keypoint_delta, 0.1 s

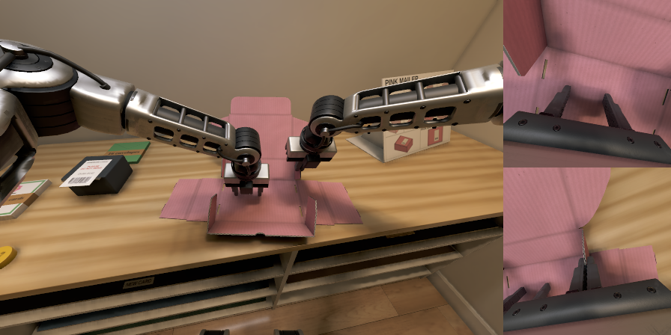R 145 324 390, 0 92 39, 100 0 0, 3. L -11 385 344, 1 96 28, 100 0 -2, 60. Base. Head 0 40. Camera 402, 0 64 77, 100 0 0

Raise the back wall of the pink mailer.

R499528469494494514503494515 L499510502500499500500499499 B500500500
